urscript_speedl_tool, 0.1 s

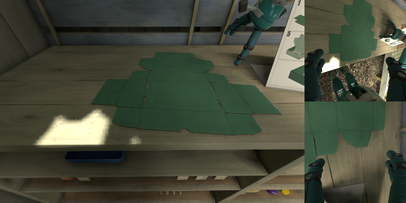R 299 150 473, -16 89 42, 6 -42 91, 126, tips 0 -75 146, 12 74 147, -12 74 147. L -202 -83 358, 57 81 12, 82 -57 -3, 126, tips 0 75 145, 12 -74 147, -12 -74 147. Base. Head 0 42. Camera 1041, 0 67 74, 100 0 0

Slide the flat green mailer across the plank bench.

speedl(in_tool([0.000, 0.000, 0.000, 0.00, 0.00, 0.00]), a=5) # right
rq_move(0) # right
set_thumb([0.000, 0.000, 0.000]) # right
set_index([0.000, 0.000, 0.000]) # right
set_middle([0.000, 0.000, 0.000]) # right
speedl(in_tool([0.063, 0.153, 0.173, -0.92, 0.15, -0.45]), a=5) # left
rq_move(0) # left
set_thumb([0.000, 0.000, 0.000]) # left
set_index([0.000, 0.000, 0.000]) # left
set_middle([0.000, 0.000, 0.000]) # left
set_base([0.000, 0.000, 0.00])
set_head([0.00, 0.00])
